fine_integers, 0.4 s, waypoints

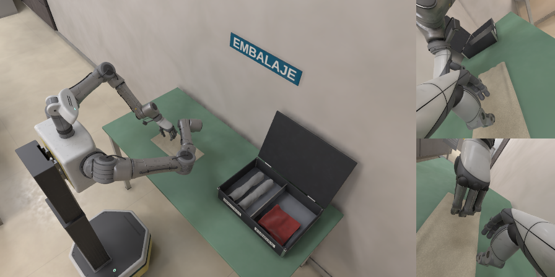R 721 -49 93, 2 -1 -100, 30 95 0, 42, tips 14 22 135, 25 80 136, 7 80 135, -12 80 131. L 623 36 95, 6 1 -100, -38 93 -1, 41, tips 14 -22 134, 25 -79 136, 7 -79 136, -11 -80 131. Base. Camera -143 -1110 1603, 47 47 -75, 72 -69 2
72149,-4946,9315,4749,30811,-114,4185,1375,2152,13458,2473,7962,13553,653,7953,13543,-1151,7990,13121,62328,3560,9515,-5955,30251,29,4074,1391,-2237,13439,2488,-7925,13562,668,-7938,13554,-1148,-7992,13131,0,0,0

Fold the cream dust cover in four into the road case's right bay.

71299,-680,6362,-655,31076,-141,4193,1338,2136,13455,2470,7967,13551,650,7958,13539,-1148,7994,13117,59755,-1260,6396,-673,30709,-165,4085,1338,-2223,13434,2486,-7929,13559,665,-7943,13551,-1145,-7997,13127,0,0,-3
